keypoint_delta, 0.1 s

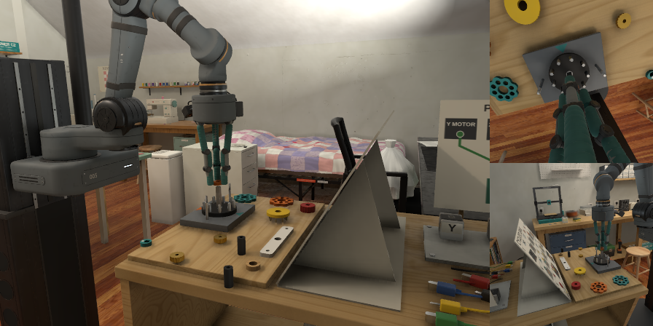R -71 216 869, 1 100 0, 6 0 -100, 22. Base. Camera 330, 0 20 98, 100 2 0

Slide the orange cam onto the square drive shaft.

R500501500501500495499500505 B500500500
